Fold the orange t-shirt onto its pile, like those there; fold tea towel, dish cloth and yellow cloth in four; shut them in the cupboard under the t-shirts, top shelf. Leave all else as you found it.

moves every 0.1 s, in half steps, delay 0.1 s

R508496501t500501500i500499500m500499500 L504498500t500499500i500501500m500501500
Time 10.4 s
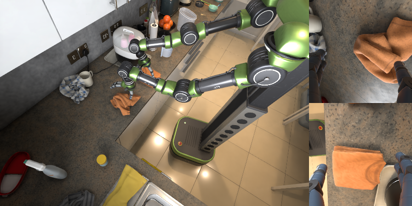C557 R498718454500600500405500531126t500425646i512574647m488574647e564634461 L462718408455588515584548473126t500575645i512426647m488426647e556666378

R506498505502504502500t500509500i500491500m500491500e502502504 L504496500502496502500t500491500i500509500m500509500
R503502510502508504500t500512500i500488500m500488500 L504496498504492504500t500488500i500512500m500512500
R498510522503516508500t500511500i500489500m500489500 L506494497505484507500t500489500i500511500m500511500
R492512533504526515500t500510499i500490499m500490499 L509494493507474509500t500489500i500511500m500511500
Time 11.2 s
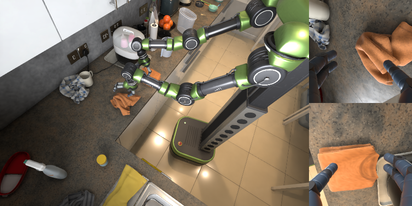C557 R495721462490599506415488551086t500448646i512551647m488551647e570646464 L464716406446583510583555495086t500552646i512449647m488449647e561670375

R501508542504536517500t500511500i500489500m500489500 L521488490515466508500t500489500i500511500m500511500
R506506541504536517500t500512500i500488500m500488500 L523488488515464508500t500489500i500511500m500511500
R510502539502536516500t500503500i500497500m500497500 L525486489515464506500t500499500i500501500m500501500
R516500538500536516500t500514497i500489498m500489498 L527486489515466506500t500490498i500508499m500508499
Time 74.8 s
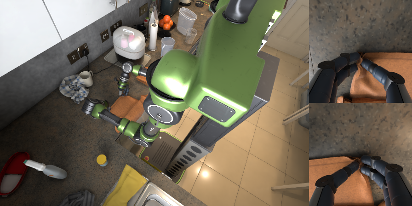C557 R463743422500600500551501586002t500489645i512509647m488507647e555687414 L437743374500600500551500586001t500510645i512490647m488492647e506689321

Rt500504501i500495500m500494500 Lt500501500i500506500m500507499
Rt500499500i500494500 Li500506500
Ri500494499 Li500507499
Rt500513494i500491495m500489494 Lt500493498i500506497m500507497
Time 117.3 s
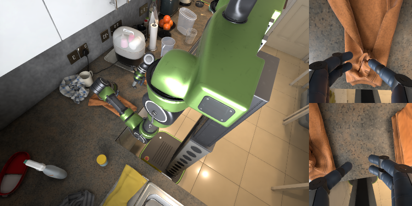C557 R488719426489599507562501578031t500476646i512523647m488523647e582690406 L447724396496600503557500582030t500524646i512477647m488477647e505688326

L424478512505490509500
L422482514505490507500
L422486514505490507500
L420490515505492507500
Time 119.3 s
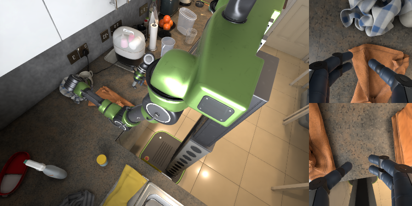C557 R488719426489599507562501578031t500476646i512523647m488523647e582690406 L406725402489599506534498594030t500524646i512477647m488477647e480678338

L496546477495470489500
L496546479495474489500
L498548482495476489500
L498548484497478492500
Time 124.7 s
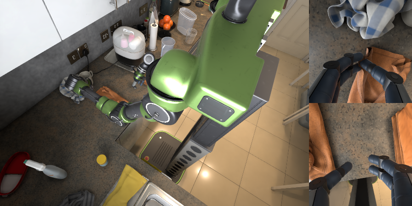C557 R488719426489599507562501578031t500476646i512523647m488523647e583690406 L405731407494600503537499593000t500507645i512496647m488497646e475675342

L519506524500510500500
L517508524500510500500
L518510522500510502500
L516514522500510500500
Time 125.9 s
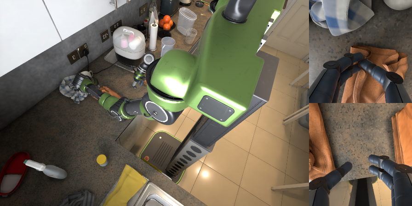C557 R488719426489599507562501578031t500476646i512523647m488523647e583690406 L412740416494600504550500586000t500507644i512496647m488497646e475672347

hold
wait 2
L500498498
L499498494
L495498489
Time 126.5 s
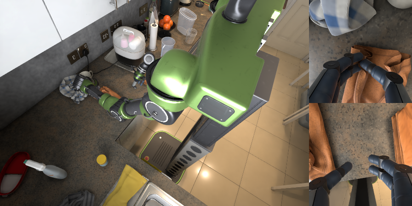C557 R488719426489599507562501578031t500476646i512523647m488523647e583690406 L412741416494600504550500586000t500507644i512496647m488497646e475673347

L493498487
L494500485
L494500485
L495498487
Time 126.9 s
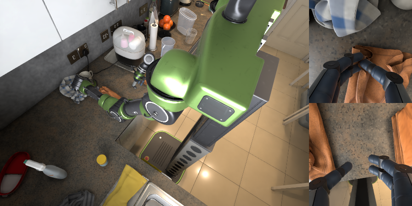C557 R488719426489599507562501578031t500476646i512523647m488523647e583690406 L410741414494600504550500586000t500507644i512496647m488497646e474673346

L497498492
L499498494
hold
hold
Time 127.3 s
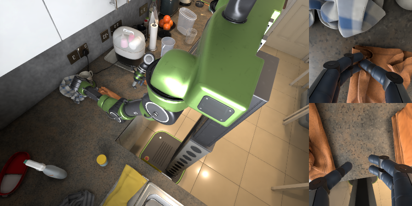C557 R488719426489599507562501578031t500476646i512523647m488523647e583690406 L409741412494600504550500586000t500507644i512496647m488497646e474673346

hold
Lt500473484i500523487m500520488
L502496500t500482489i500514491m500512492
L502494500t500499497i500497497m500496498
L504494502t500512501i500485500m500485501
L505494507t500515502i500484500m500483501
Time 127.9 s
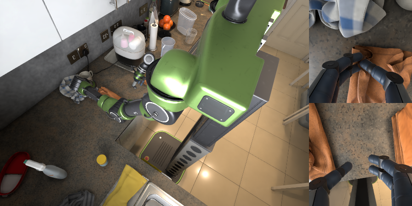C557 R488719426489599507562501578031t500476646i512523647m488523647e583690406 L409741412494600504550500586000t500507644i512495646m488495645e474673346

L509496509t500515502i500485501m500485501
L511496513496502496500t500506501i500494501m500494501
L510500515495502491500m500499500
L510502515495502493500t500499500i500501500
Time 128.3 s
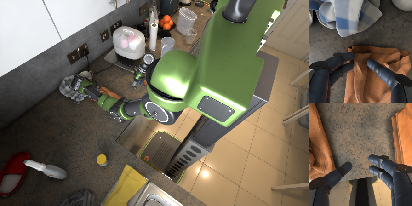C557 R488719426489599507562501578031t500476646i512523647m488523647e583690406 L410740414495600503550500586026t500522645i512479646m488479646e474672347

L511506513
L511506509
L509508507
L508508503
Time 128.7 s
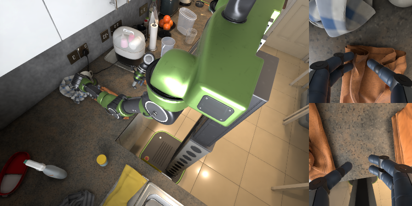C557 R488720426489599507562501578031t500476646i512523647m488523647e583690406 L412741416498600501551500586024t500521645i512480646m488480646e472670350

L504508500
hold
L502500500
L502488500
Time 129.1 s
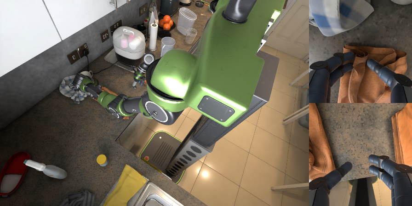C557 R488719426489599507562501578031t500476646i512523647m488523647e583690406 L412742417498600501551500586024t500521645i512480646m488480646e472670350

L502474498
L511458491
L520448482
L531446473
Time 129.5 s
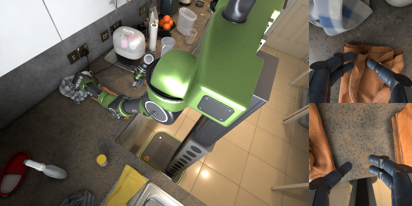C557 R488720426489599507562501578031t500476646i512523647m488523647e583690406 L413739417498600501551500586024t500521645i512480646m488480646e473671349

L540450466
L549460461
L555466456
L560474452
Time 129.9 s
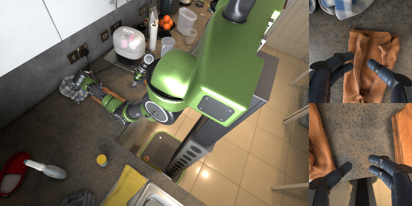C557 R488719426489599507562501578031t500476646i512523647m488523647e583690406 L419730412497600501551500586024t500521645i512480646m488480646e481677344

L564478451
L566482451498500498500
L566484451
L568488453
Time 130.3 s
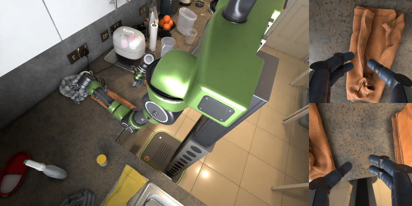C557 R488719426489599507562501578031t500476646i512523647m488523647e582690406 L430726403497600501551500586024t500521645i512480646m488480646e491683336

L568494453498500498500
L570498453
L567498455
L558500462498500498500
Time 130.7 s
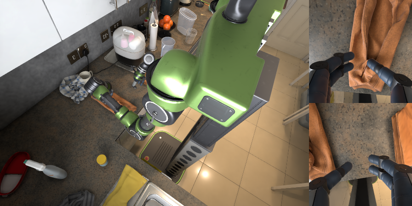C557 R488719426489599507562501578031t500476646i512523647m488523647e582690406 L442725395498600500551500586024t500521645i512480646m488480646e501687328

L543500473
L526500485
hold
hold
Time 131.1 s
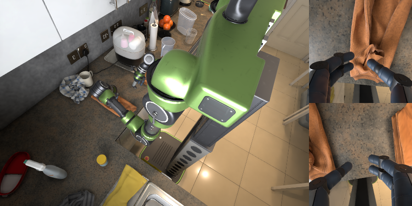C557 R488719426489599507562501578031t500476646i512523647m488523647e582690406 L450725389499600500551501586024t500521645i512480646m488480646e508689323

hold
hold
L502506498t500496500i500504500m500503500
L504516498t500495500m500504500
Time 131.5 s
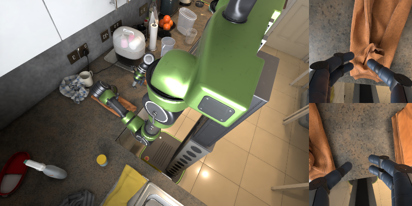C557 R488719426489599507562501578031t500476646i512523647m488523647e582690406 L450725389499600500551501586024t500521645i512480646m488480646e508689323

L506530501t500495500i500504500m500504500
L508540503502500498500t500497499m500502499
L508546503t500489496i500508497m500508497
L508548501t500497499i500502499m500502499
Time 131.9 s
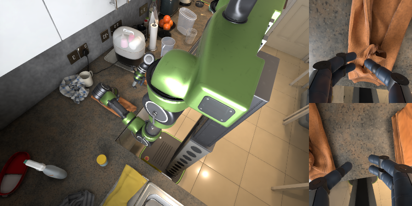C557 R488719426489599507562501578031t500476646i512523647m488523647e582690406 L451730390500600500551500586014t500516645i512484646m488484646e509689322

L506548501t500492497i500506498m500506499
L506546501t500505502i500497502m500498502
L504538500t500499500i500501500m500500501
L502528500t500506503i500497502m500497502
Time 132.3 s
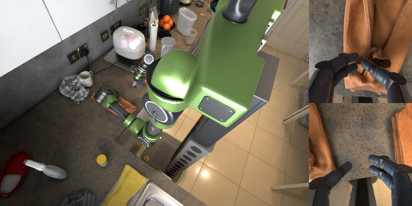C557 R488719426489599507562501578031t500476646i512523647m488523647e582690406 L452739390500600500551500586006t500511644i512488645m488488646e510690321

L502516498i500498501m500498501
hold
hold
Lt500502500
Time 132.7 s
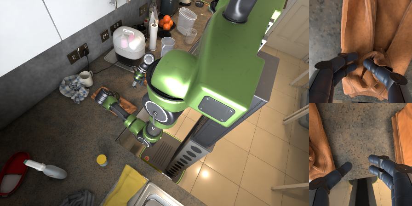C557 R488719426489599507562501578031t500476646i512523647m488523647e582690406 L452742390500600501551499586011t500514645i512486646m488486646e511690321

hold
Lt500506500i500496500m500495500
L502500502t500516500i500487500m500485500
L502502504t500526499i500479500m500474499
L504500504t500532498i500474500m500467498
L506500505t500528497i500476499m500471497
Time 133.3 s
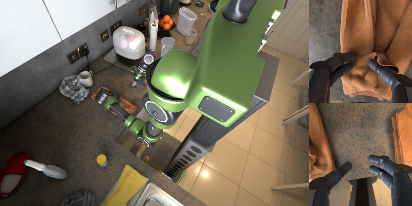C557 R488719426489599507562501578031t500476646i512523647m488523647e582690406 L452742390500600501551499586035t500528645i512476646m488474646e510690321

L506500505t500519498i500486500m500490500
L505500507i500498500m500504501
L505498507t500499501i500503500m500509502
L505498507t500494502i500504500
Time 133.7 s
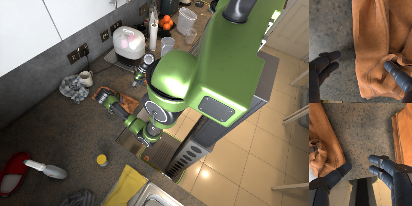C557 R488719426489599507562501578031t500476646i512523647m488523647e582690406 L453742391500600501551499586084t500556643i512455646m488453645e510690321

L506498505t500492502
L506500505t500490502
L508500505t500491501
L508500505t500492501
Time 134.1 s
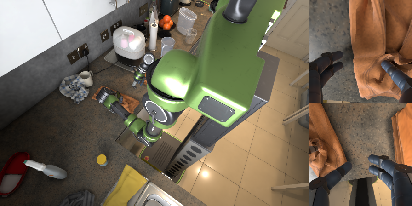C557 R488719426489599507562501578031t500476646i512523647m488523647e582690406 L453742393500600501551499586072t500548645i512459646m488459647e510690322

L506498505t500494500
L506498505
L505500507t500497500
L505500507
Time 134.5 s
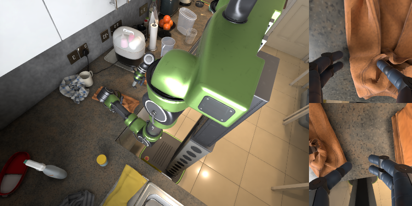C557 R488719426489599507562501578031t500476646i512523647m488523647e582690406 L454742394500600501551499586064t500540645i512459646m488459647e510690322

L505500507
L506500505t500501500
L506500505t500502500
L506500505
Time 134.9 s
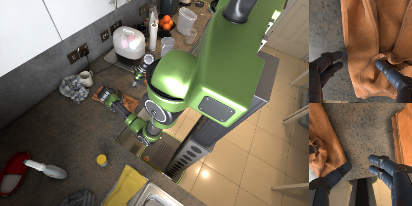C557 R488719426489599507562501578031t500476646i512523647m488523647e582690406 L455742395500600501551499586062t500538645i512459646m488459647e510689322

Lt500503500
hold
Lt500503500
hold
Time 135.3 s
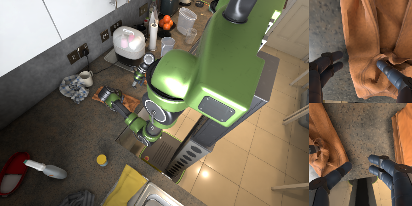C557 R488719426489599507562501578031t500476646i512523647m488523647e582690406 L455742396500600501551499586065t500541645i512459646m488459647e510689322

hold
L502486500t500502500
L502470498t500502501
L503450494500496500500
L501440488500492502500t500499500
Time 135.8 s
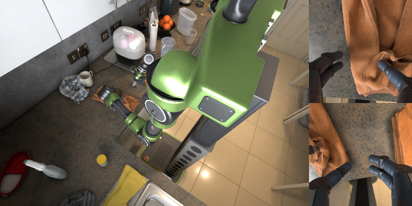C557 R488719426489599507562501578031t500476646i512523647m488523647e582690406 L455739396500600501551499586067t500543646i512459646m488459647e510689322

L502438478500486502500
L503444470502480502500
L504454462502474502500
L505464454504470502500
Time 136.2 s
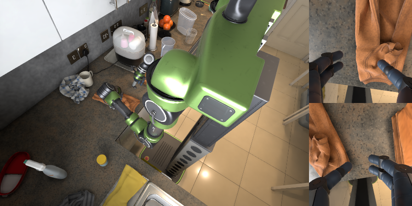C557 R488719426489599507562501578031t500476646i512523647m488523647e582690406 L456729392499600501543499590066t500542646i512459646m488459647e512690321

L503468450504466502500
L504472446504464504500
L504472446502464504500
L504474448502464504500
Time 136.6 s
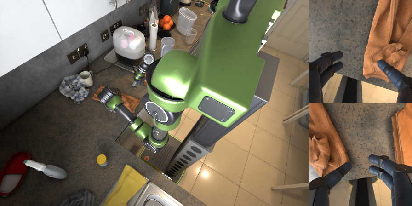C557 R488719426489599507562501578031t500476646i512523647m488523647e582690406 L456723383497600503523498597065t500542646i512459646m488459647e519690315

L505478456502470502500
L503484468502478502500
L502490482500488502500
hold
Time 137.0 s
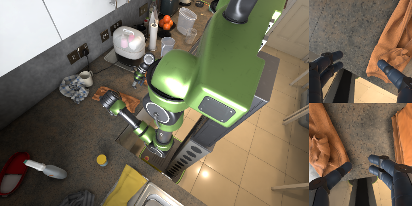C557 R488719426489599507562501578031t500476646i512523647m488523647e582690406 L456720376495600504506497600065t500542646i512459646m488459647e526690310

hold
L502498498
hold
hold
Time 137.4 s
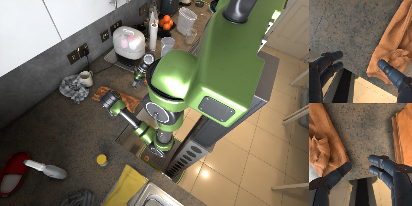C557 R488719426489599507562501578031t500476646i512523647m488523647e582690406 L456719375494600503505497600065t500542646i512459646m488459647e526690309

R502490498e502490498 L502488500e500490500
R502472498e502474500 L502472500e500474500
R502454498e500458500 L502454500e500458500
R502442498e498450500 L502442498e498450502
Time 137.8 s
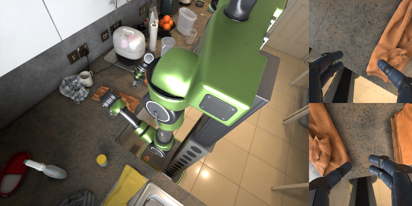C557 R488717426489599507562501578031t500476646i512523647m488523647e582688406 L456716376494600503505497600065t500542646i512459646m488459647e526688309

R502436498e498448502 L502436498e498448502
R502440500e498448500 L502440498e498448502
R502450500e502448500 L502452500e502448500
R502468500e504456498 L502470500e504456496
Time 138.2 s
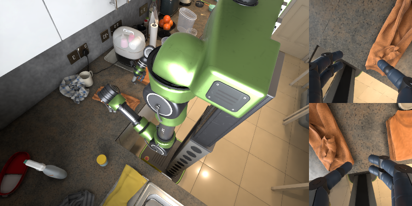C557 R488706426489599507562501578031t500476646i512523647m488523647e582679406 L456706375494600503505497600065t500542646i512459646m488459647e526679310

hold
L502496498
hold
hold
hold
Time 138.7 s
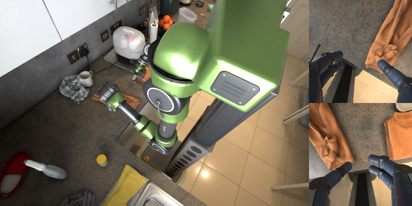C557 R488703426489599507562501578031t500476646i512523647m488523647e582674406 L456703375494600503505497600065t500542646i512459646m488459647e527673309

hold
R494506497498498502500t500509500i500491500m500491500 L504502500500506502500t500492500i500508500m500508500
R484514498496494502500t500504499i500498499m500498499 L508508505498512504500t500488500i500512500m500512500
R470526499494490499500t500512496i500490497m500491497 L511518509494522503500t500488500i500512500m500512500
R460534498492488499500t500505500i500495500m500495500 L513524513491530505500t500488500i500512500m500512500
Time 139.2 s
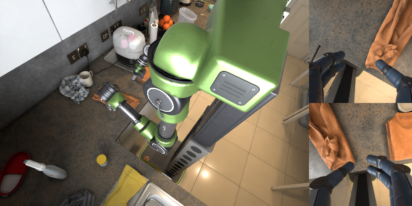C557 R487704426488599506561503579021t500481645i512519647m488518647e582674406 L457704376493600503508498600053t500536646i512465646m488465647e526674309

R456540495490488501500t500502501i500497501m500497501 L514526518489536505500t500497500i500502500m500502500
R454540495488486501500t500501502i500498501m500498501 L516526518489538507500t500487496i500509498m500510498
R456538495488486503500 L518526518491538505500t500496500i500505500m500505500
R458534495488488503500t500511495i500491497m500491497 L518524518491538505500t500490497i500508498m500508498
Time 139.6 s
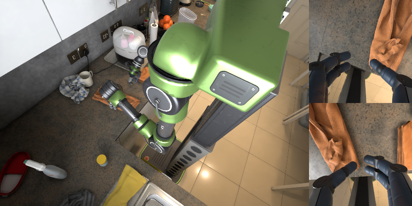C557 R479711425489599499555507583012t500485645i512515646m488514646e574674409 L458708379490600498528504596033t500525645i512474646m488474646e524674310

R458532495488488503500t500502500i500497500m500497500 L518524518493538505500t500502502i500500501m500500501
R458530495488490503500t500506498i500495499m500496499 L520524518493540505500t500495499i500504499m500505499
R458530495488490503500t500513494i500491496m500491496 L520526518494540503500t500504502i500499501m500498501
R460528496488490503500t500501500i500499500m500499500 L522524521494538503500i500499501
